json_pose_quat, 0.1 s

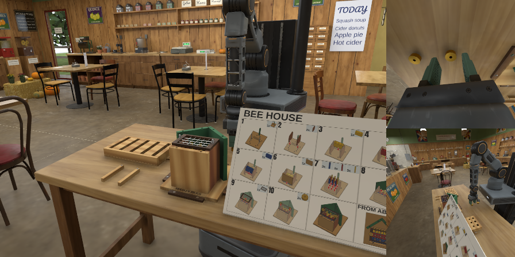R 300 47 45, 0 0 -100, 91 40 0, 46. Base. Camera 1210 562 468, -74 -59 -33, -62 78 -3
{"arm": {"position": [0.300, 0.047, 0.045], "rotation": [0.001, 0.546, 0.838, 0.001], "gripper": 0.046}, "base": [0.000, 0.000, 0.000]}

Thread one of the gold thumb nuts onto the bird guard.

{"arm": {"position": [0.301, 0.046, 0.041]}}
